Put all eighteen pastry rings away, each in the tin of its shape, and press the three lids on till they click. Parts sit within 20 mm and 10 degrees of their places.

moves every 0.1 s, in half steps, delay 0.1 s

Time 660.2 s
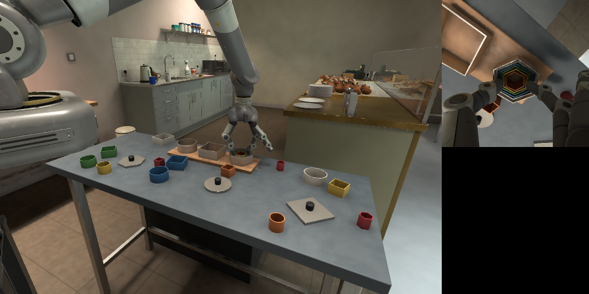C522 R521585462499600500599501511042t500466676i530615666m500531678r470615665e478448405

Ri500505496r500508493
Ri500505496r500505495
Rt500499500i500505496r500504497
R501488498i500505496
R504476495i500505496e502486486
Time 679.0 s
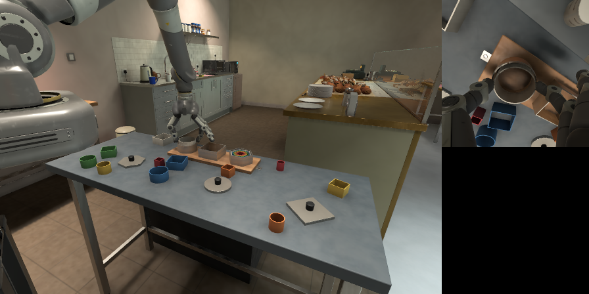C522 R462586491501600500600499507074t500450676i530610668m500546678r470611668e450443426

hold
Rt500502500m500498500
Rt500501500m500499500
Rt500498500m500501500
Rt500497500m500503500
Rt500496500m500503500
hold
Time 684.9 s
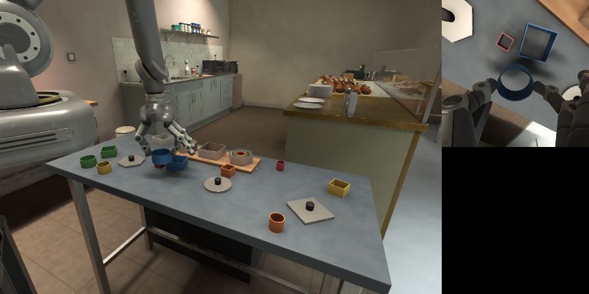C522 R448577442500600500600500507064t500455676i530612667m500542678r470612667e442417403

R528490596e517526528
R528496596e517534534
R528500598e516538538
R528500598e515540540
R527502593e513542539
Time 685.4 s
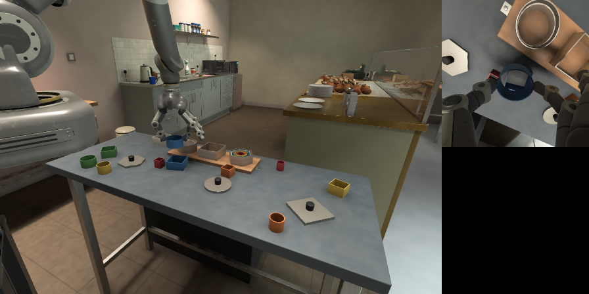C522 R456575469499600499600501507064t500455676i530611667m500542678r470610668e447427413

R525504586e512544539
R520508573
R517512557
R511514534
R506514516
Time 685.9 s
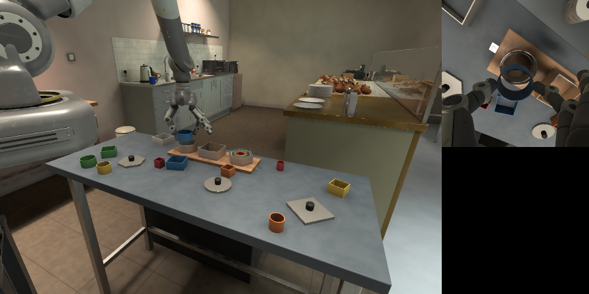C522 R461577489499600499600501507064t500455676i530611667m500542678r470610668e450438422

R501508504
R500502500
hold
hold
R500510500
R498520499
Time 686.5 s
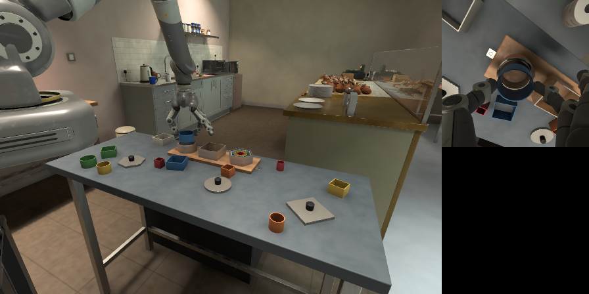C522 R462578491500600500600501507064t500455676i530611667m500542678r470610668e450439423

R498526499
R500524500
R500520500
R502512501
hold
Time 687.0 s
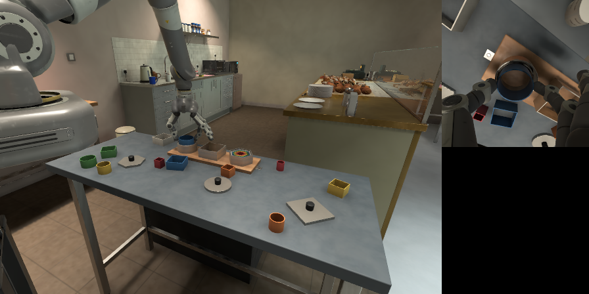C522 R461585491499600500600501507064t500455676i530611667m500542678r470610668e450443425

R501502498
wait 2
Rm500497500
R500498500t500501500m500499500
Rt500499500m500501500
Rt500498500m500502500
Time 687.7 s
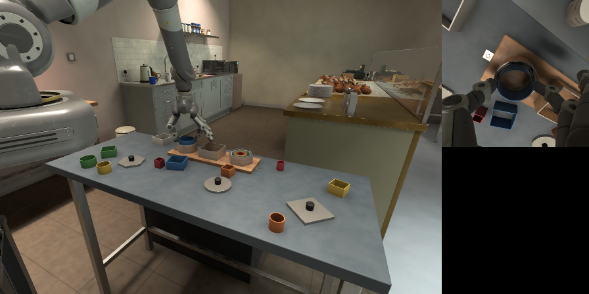C522 R462585491499600500600501507066t500454676i530611667m500543678r470610668e450443425

R500500500t500497500m500503500
Rt500497500
Rm500503500
Rt500499500m500503500
Rm500504500
hold
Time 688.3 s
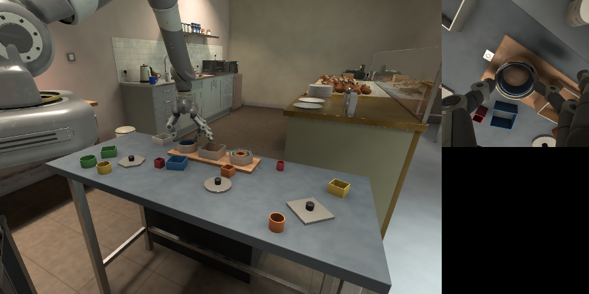C522 R461585491499600500600501507069t500452676i530611667m500544678r470610668e450443425

Rm500505500
hold
Rm500505500
R500498500
R498486499i500506496m500499500r500507495
R493474496i500510493r500510492
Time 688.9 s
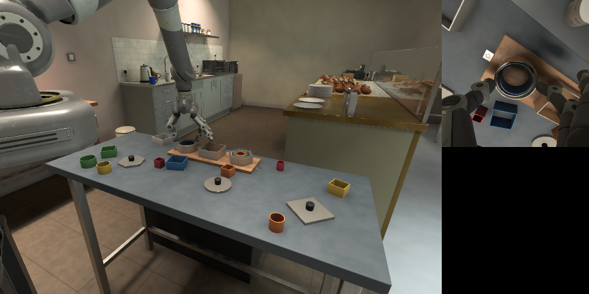C522 R461584491499600500600501507073t500452676i530612666m500548678r470611667e450442425

R464470487i500510492r500511492
R432474476i500508494r500508494
R411482470r500505496
R402494465i500503498
R398500464e451472496
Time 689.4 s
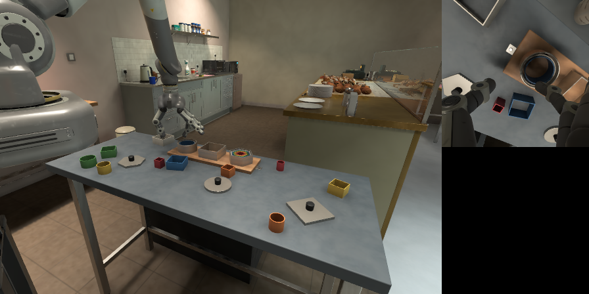C522 R443578484500600500600500507072t500452676i530624657m500547678r470623658e440432422

R396500463r500501499e451476496
R396500463r500501499e447478497
R396500463
R396500463
R398498464500500500500
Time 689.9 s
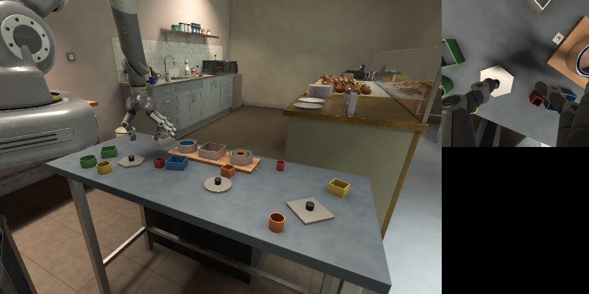C522 R414578474500600500600500507072t500452676i530624657m500547678r470624657e424426421

R396500463
R396502463
R396504463
R398506464
R400512464e439504501
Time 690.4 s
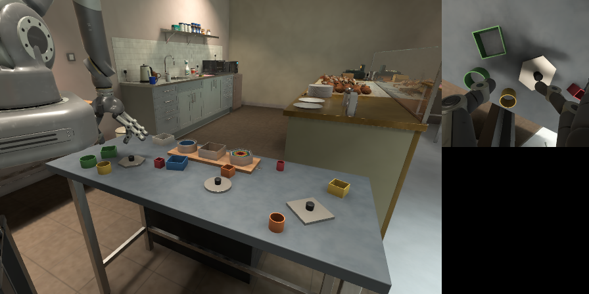C522 R386579464500600500600500506072t500452676i530624657m500547678r470625657e405424420

R405520468e441510503
R422528473e443518508
R444534479e453522511
R468530489e471520512
R487522496e486516511
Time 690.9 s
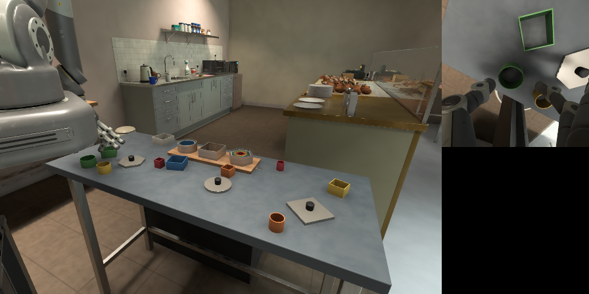C522 R367587458500600500600500507072t500452676i530624657m500547678r470625657e391428422

R498512499e496508507
R501504498e499502502
hold
hold
R500508500t500503500m500497500
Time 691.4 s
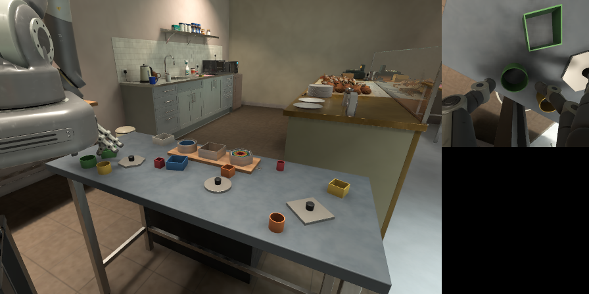C522 R366588458500600500600500507072t500452676i530624657m500547678r470625657e390429423

R500516500i500499501m500495500r500498502
R500522500i500500499m500497500r500501500
R500522500t500503500i500499500m500496500r500499501
R501518498t500501500i500501499m500500501r500500499
R500510500i500505496m500501500
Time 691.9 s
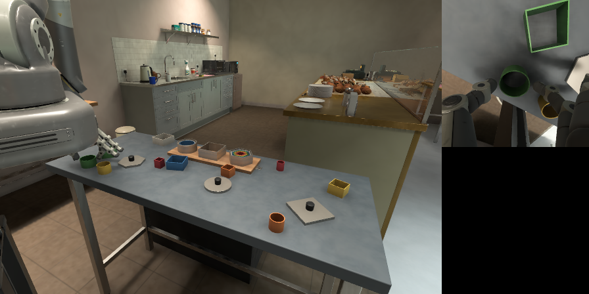C522 R366594457500600500600500507064t500455676i530620661m500542678r470622659e388433426

R500504500i500505496m500501500r500504496
Rr500503497
Rr500503497
Rr500503497
Rt500504500m500496500r500505495
R500500500t500505500m500495500r500506495
Rt500505500m500495500
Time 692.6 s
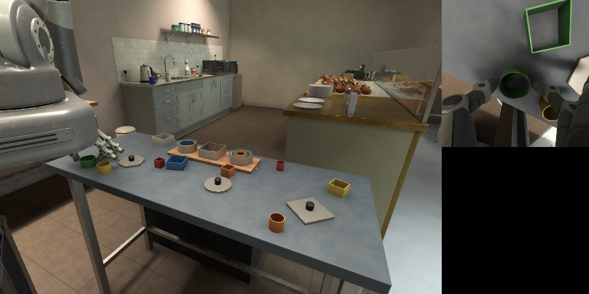C522 R366594458500600500600500507063t500456676i530623658m500542678r470619662e388434426

Rt500505500m500495500
Rt500502500m500498500
Rt500503499i500499501m500495499r500498501
R500498500i500497503r500496504
R500486500t500503499i500495504m500495499r500495504
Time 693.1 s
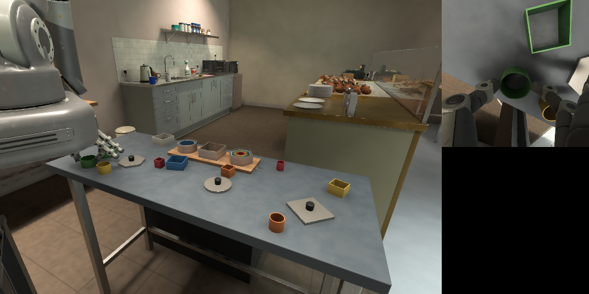C522 R366594458500600500600500507055t500460676i530623659m500538678r470622659e388434426

R502472501r500497502
R508446502i500497503
R517428505i500495503r500495504
R544428513i500496503r500494504
R572440523i500499500
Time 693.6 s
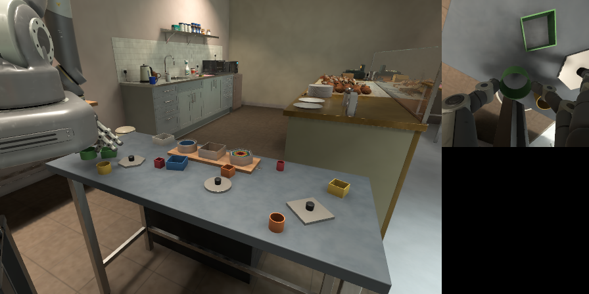C522 R369581459500600501600500507054t500460676i530615666m500538678r470616664e395423418

R591458531e572478488
R598476535r500498501e571492498
R600490536e563502504
R599498533e559506505
R600500536e558510507
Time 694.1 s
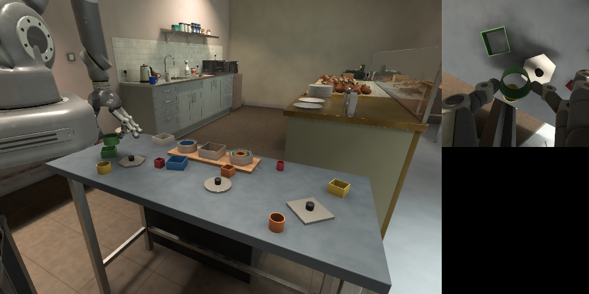C522 R395573467500600500600500507054t500460676i530611668m500538678r470610668e414421417

R602500536501500498500e557512506
R603498534
R601500534
R601500534
R602500536
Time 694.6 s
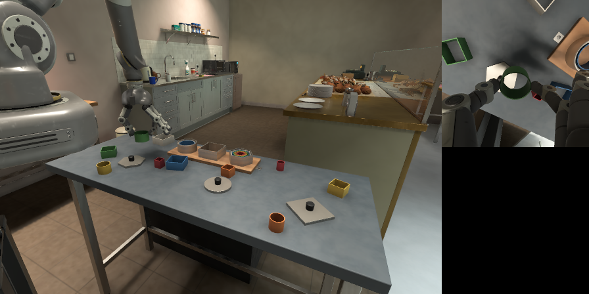C522 R423573477500600500600500507054t500460676i530611668m500538678r470610668e430425419

R602500536
R601500534
R599504533
R595508532
R579514527
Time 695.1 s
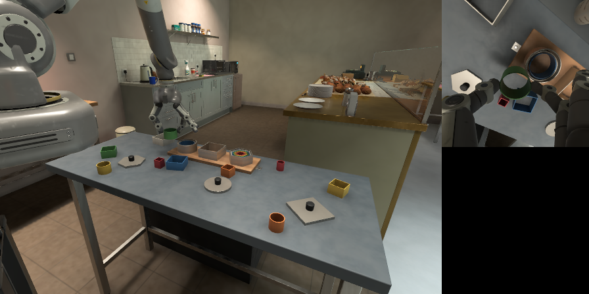C522 R451574487500600500600500507054t500460676i530611668m500538678r470610668e443432421

R560518522e537532509
R536518513
R517516505
R506510502
hold
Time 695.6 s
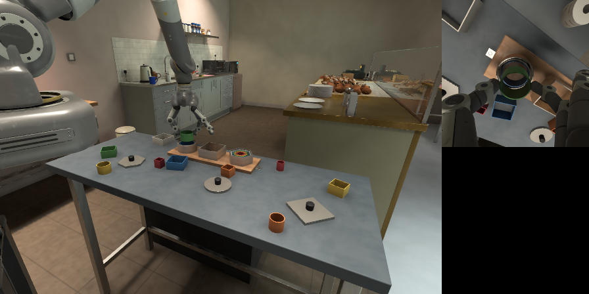C522 R462578491500600500600500507054t500460676i530611668m500538678r470610668e449438423

hold
hold
R496510499
R496520501
R496528499
